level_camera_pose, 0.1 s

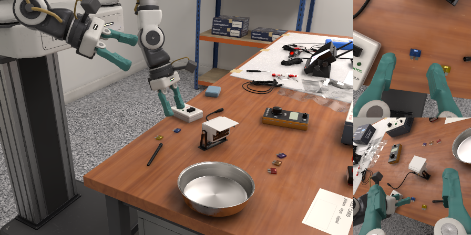R -98 186 707, 90 42 9, -7 35 -94, 72. L -5 383 870, 32 93 -18, -55 3 -83, 40. Camera 449, 0 43 90, 100 0 0
R475546427590542509493535406072 L499596467532593482445503417040

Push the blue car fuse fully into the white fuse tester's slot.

L497597466530594483450500414040
